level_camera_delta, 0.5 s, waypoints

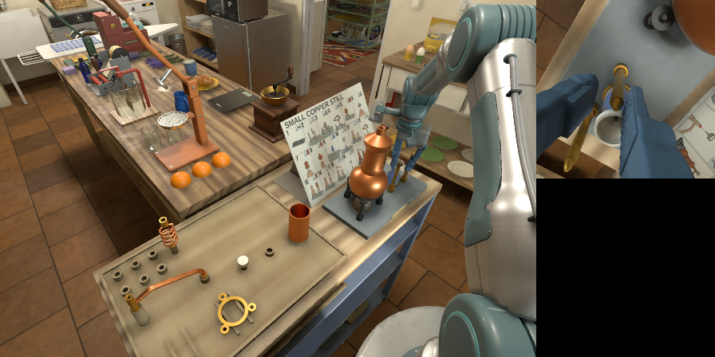R 395 604 753, 0 100 -1, -87 1 50, 26. Base. Camera 738, -2 66 75, 100 3 0

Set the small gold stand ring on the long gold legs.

R495400472500496501500 B500500500
